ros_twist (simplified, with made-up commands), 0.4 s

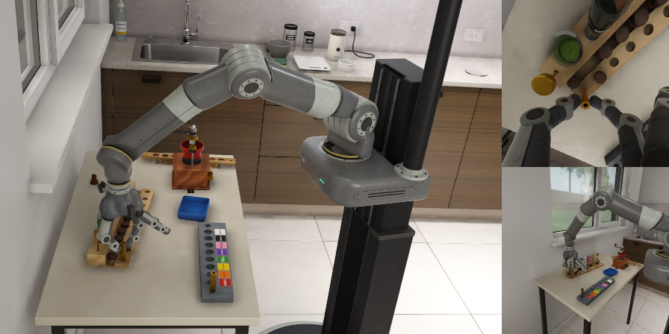R 675 -43 71, -5 -2 -100, -93 -36 6, 14, tips 0 -20 176, 30 122 160, 0 17 178, -30 121 160. Base. Camera 887 1380 1059, -33 -83 -45, -94 33 9

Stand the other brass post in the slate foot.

twist: {linear: {x: -0.002, y: -0.001, z: 0.021}, angular: {x: 0.00, y: 0.00, z: 0.00}}
gripper: {position: 0.000}
thumb: {thumb_x: 0.000, thumb_y: 0.032, thumb_z: -0.015}
index: {index_x: 0.000, index_y: -0.031, index_z: 0.027}
middle: {middle_x: 0.000, middle_y: -0.048, middle_z: -0.022}
ring: {ring_x: 0.000, ring_y: -0.033, ring_z: 0.026}
cmd_vel: {linear: {x: 0.000, y: 0.000}, angular: {z: 0.000}}
